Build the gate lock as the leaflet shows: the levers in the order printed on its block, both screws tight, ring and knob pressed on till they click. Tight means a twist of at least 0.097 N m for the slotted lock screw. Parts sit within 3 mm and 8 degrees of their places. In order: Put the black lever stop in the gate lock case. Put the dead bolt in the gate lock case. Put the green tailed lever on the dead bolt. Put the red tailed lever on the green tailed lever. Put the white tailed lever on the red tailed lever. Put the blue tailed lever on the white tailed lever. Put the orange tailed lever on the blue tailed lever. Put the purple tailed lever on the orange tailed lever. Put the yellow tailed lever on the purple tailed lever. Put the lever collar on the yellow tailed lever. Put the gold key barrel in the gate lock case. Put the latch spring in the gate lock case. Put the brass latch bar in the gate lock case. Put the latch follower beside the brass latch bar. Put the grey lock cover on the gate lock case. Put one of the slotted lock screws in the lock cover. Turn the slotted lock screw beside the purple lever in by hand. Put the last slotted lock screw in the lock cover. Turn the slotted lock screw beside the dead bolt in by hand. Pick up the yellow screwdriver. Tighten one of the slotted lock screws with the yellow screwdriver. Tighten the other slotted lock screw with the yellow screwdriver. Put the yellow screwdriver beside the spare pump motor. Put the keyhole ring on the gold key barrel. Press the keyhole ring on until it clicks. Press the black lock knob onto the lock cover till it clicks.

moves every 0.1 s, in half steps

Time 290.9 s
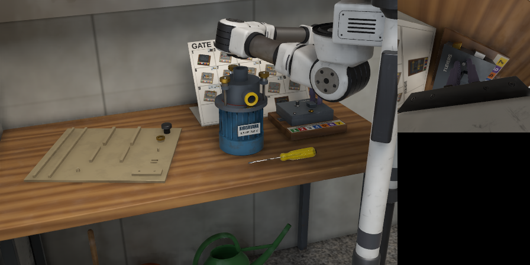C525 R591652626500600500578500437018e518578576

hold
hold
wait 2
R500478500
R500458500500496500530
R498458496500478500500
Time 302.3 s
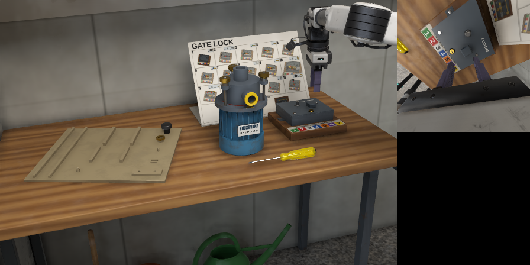C525 R587635616500600500503500600045e595563527

B501485523
B501479531
B502473539
B502469546
B503465552
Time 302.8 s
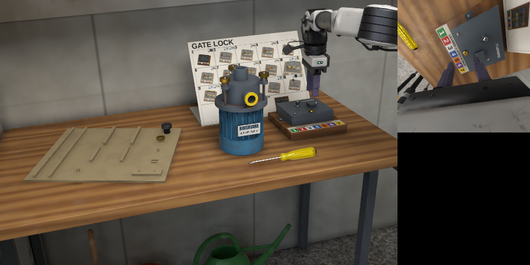C525 R583635604500600500491500600045e601563517

B503462556
B503460560
B503459562
B504458562
B504458561
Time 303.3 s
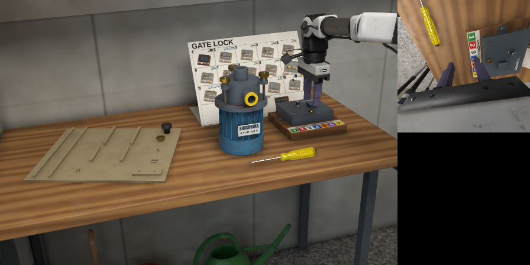C525 R578635583500600501469499595045e615563502

B504460560
B503462557
B502465552
B502469545
B502474539
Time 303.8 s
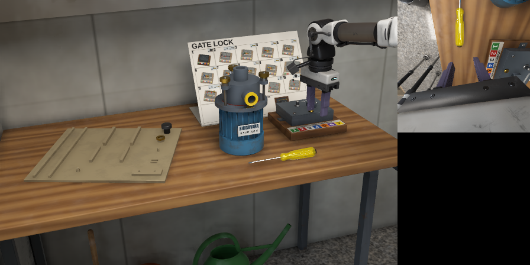C525 R578635563500600501450499587045e631563491

B502479531
B501485523
B500491514
hold
hold
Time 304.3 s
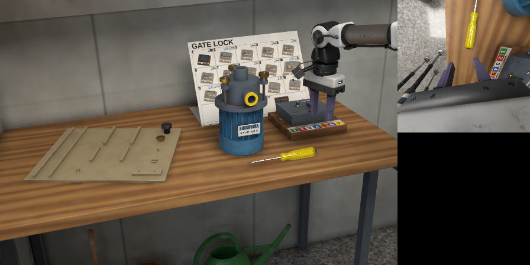C525 R579635556500600501444499583045e637563488

hold
hold
hold
R486512500494510517500
R472528499486518534500
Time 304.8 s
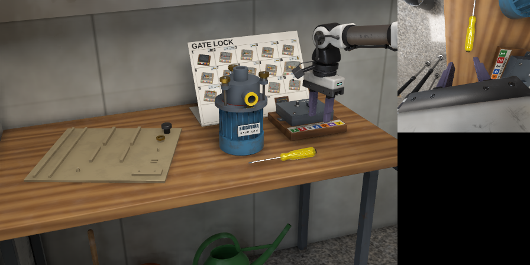C525 R577637556492600497448498585045e637563488

R462540498477526549500
R454546499474532557500
R450556502476530555500
R452564503481526546500
R460560504484520536500
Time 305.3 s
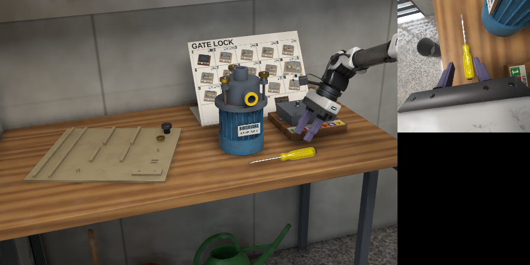C525 R565652556447584486472499596045e634563491

R470546503489516527500
R484526502494508515500
hold
R500500500500500502500
hold
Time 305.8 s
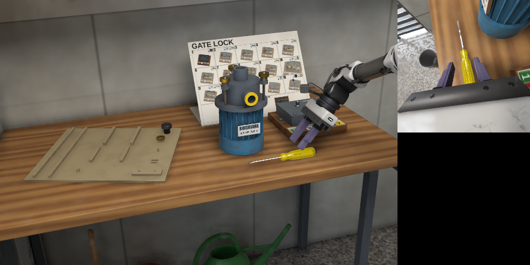C525 R562656557439578486477500597045e631568493

hold
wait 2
R498518500
R494536501
R494540501500500498500e489530507
R496532500e492530503
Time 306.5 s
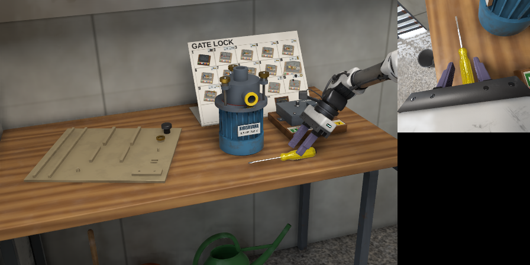C525 R561662557439578486477500597045e630572494

R498524500e494522503
R500520500
R500512500
hold
R500500500
R500500500500500500460
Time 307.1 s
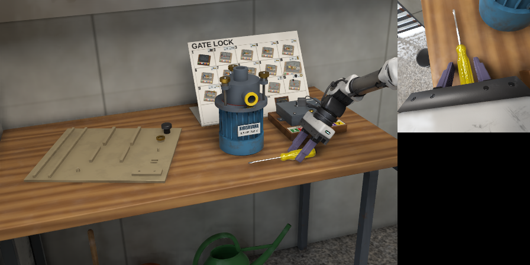C525 R561666557439578486477500597045e629576494

R500500500500500500460
R500500500500500500460
R500500500500500500460
R500500500500500500472
hold
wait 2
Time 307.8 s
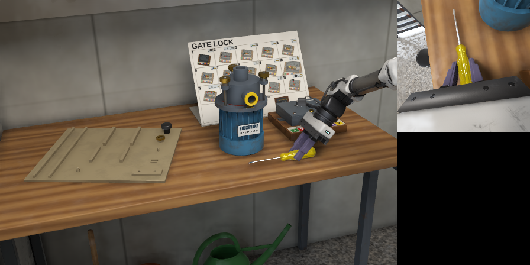C525 R561666557439578486477500597026e629576494

R500480500
R500456500
R500428500
R500406502
R500388502e527432493
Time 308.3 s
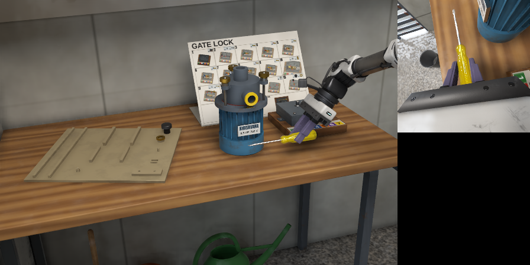C525 R561649557439578486477500597026e632566493

R500380502500496500500e528460483
R500392504500482498500e510474501
R505414509502462496500e483492526
R510442521503434494500e452512558
R517466528507412491500e435516588
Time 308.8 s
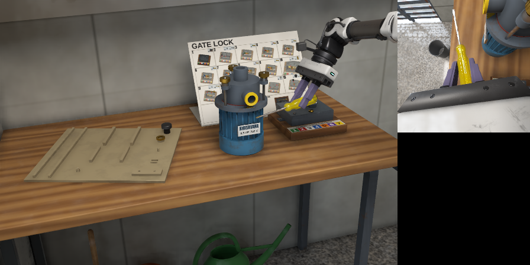C525 R562627559448580471451499587026e631560497

R520478536511402489500e439502601
R523478540515400486500e452502592
R523478540521402488500e462514575
R521482542525402491500e478498559
R517482544528404497500e489490542
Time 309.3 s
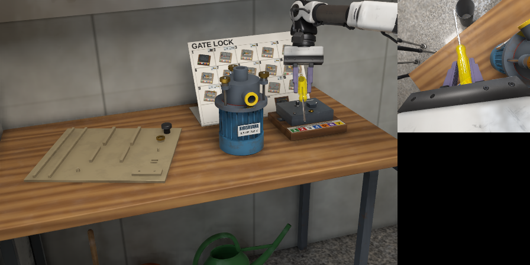C525 R568621570498591459400500506026e620561518

R513480547530406503500e494498519
R509482547531406509500e498508498
R503482548530406515500
R499482546528406519500
R497482545527406525500e512502466
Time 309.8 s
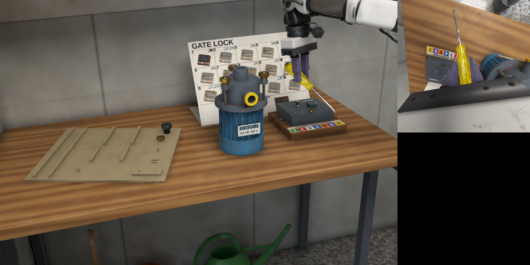C525 R569616583508599490432498427026e620561519

R495482543524408532500e514496466
R493482541520408534500
R490482537514408537500
R490482533506410540500e503476512
R489480531498410540500e488494536
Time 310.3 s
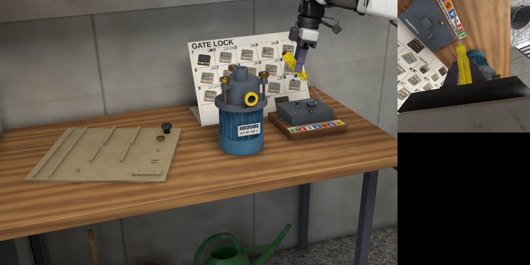C525 R567611593476597496510499401026e623556515

R489480529491410541500e481492563
R493480525482410540500e482474595
R496478521476410539500e485468620
R500476520470410536500e490474642
R502474520465414530500e495488654
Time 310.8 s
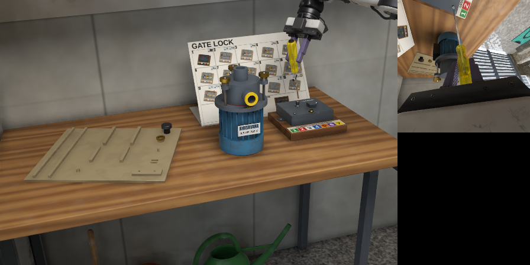C525 R566605599465580451581499441026e619551541

R506480515466426522500e504498642
R507488511470438515500e523488630
R507504507479458508500e523490596
R503520508491478505500e510506553
R502538504496492502500
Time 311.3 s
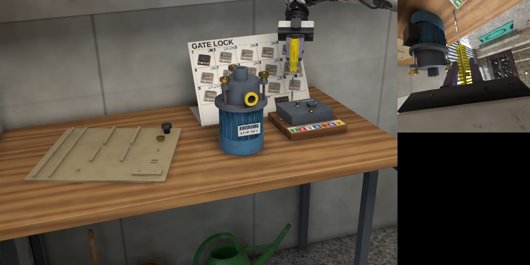C525 R567607602484564425598500479026e622551569

R500542502
R500528500
R500512500
hold
hold
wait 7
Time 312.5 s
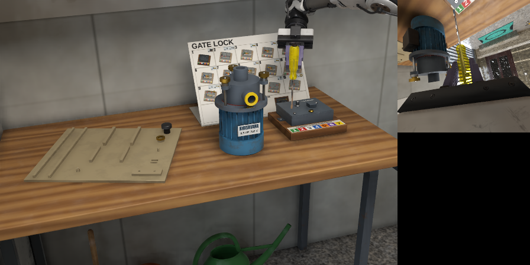C525 R567612602484564425598500479026e621554570

R502500500
R504502502
R508504501500498500500
R510506501
R508506501
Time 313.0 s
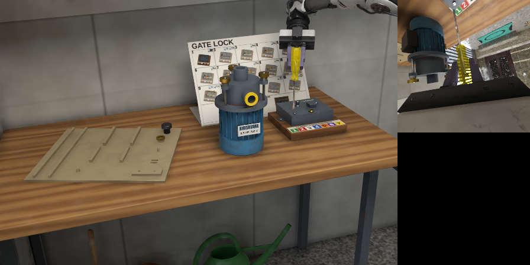C525 R569613602484564425598500480026e621554570

R508506501
R506508501
R504508500
R502510498
R500510498500498500500
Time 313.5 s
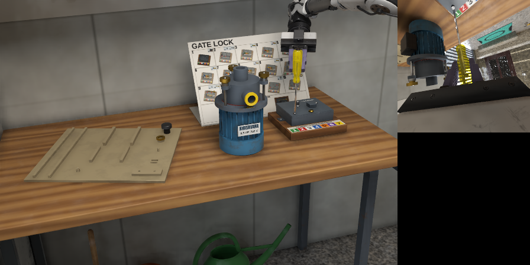C525 R570615602484564425598500480026e620554569

R500510498
R502510500
R500500500
hold
hold
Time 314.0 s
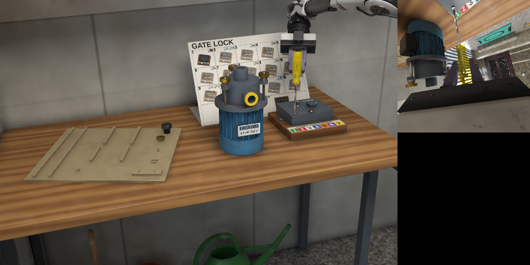C525 R570616602485564425598500480026e620555570

hold
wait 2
R500500502
R500500504
R502500504
R502500504
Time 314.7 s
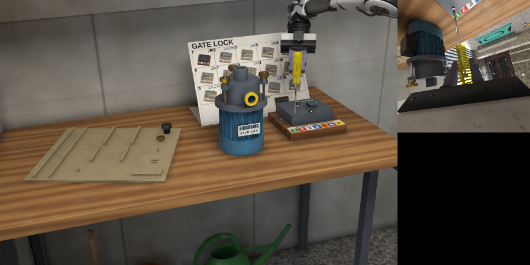C525 R570616603485564425598500480026e620555570

hold
R500502502
R500504500
R498504498
R498502498
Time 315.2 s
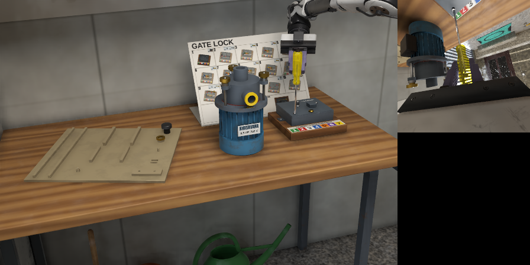C525 R570616603485564425598500480026e620555570

hold
hold
R500504498
R500504498500504500500
R500506500500518500500
R498506500500532500500
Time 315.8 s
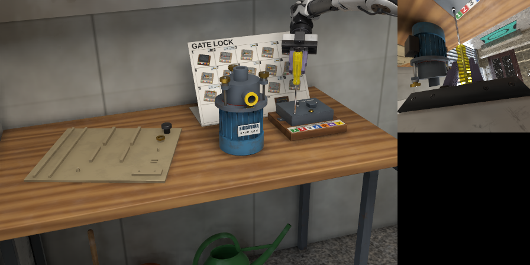C525 R570616603478564426596501472026e620554569

R498506500500538500500
R498506500500540498500
R498506500500540498500e502478462
R498506500500540498500e495494452
R498506500500540498500e492500449
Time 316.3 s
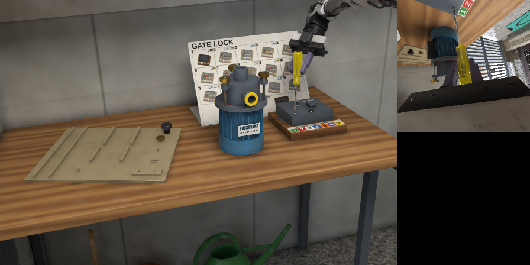C525 R569616603453564439580501440026e621548559

R498506500500542498500e492506445
R498506502500542498500e494506442
R498506502500540496500e489520441
R498506502500542496500e489526435
R498506502500540498500e493522436
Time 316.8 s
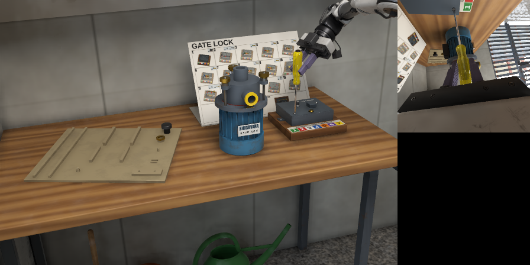C525 R569616603434564460553501415026e619550544

R500506502500532498500e497518452
R498506502500522498500
R500500500500490500500e502494514
hold
hold
